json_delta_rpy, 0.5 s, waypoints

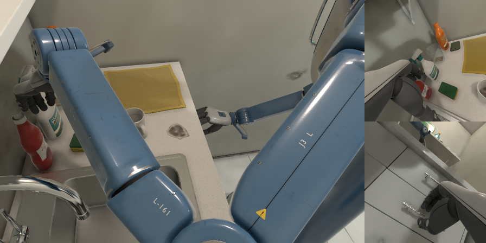R 541 30 53, 58 56 -59, 42 41 81, 30, tips 21 41 177, 30 92 178, 6 92 178, -18 93 173, -39 96 155. L 673 535 501, 0 0 -100, -100 0 0, 136, tips 21 15 175, 30 -148 177, 6 -149 178, -18 -150 173, -40 -147 146. Camera 138 781 989, 37 -59 -71, -83 -56 3

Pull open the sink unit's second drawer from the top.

{"right": {"position": {"x": 13.8, "y": 14.5, "z": -15.3}, "rotation": {"roll": -0.3, "pitch": 0.3, "yaw": 0.0}, "thumb": {"thumb_x": -0.1, "thumb_y": 0.1, "thumb_z": 0.0}, "index": {"index_x": 0.0, "index_y": 0.2, "index_z": 0.7}, "middle": {"middle_x": 0.0, "middle_y": 0.1, "middle_z": 0.0}, "little": {"little_x": 0.1, "little_y": -0.2, "little_z": 0.0}}, "left": {"position": {"x": -0.6, "y": -0.5, "z": 0.6}, "rotation": {"roll": 0.0, "pitch": -0.1, "yaw": 0.0}}}
